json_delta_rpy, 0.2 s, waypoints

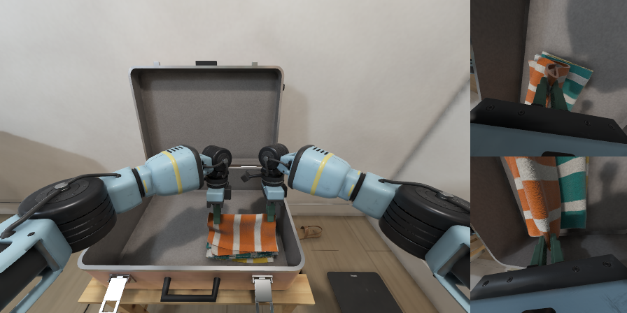R 590 -115 137, -33 0 -94, 94 0 -33, 9. L 585 59 132, -34 1 -94, 94 0 -34, 10. Base. Head 0 34. Camera 272 0 596, 82 0 -57, 0 -100 0

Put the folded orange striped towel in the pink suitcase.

{"right": {"position": {"x": 13.5, "y": -0.7, "z": -12.3}, "rotation": {"roll": -0.3, "pitch": -3.8, "yaw": -0.2}, "grip": 0.06}, "left": {"position": {"x": 13.8, "y": -0.4, "z": -11.8}, "rotation": {"roll": 0.2, "pitch": -3.8, "yaw": -0.3}, "grip": 0.06}, "base": {"forward": -0.1, "left": 0.0, "turn_left": 0.0}}
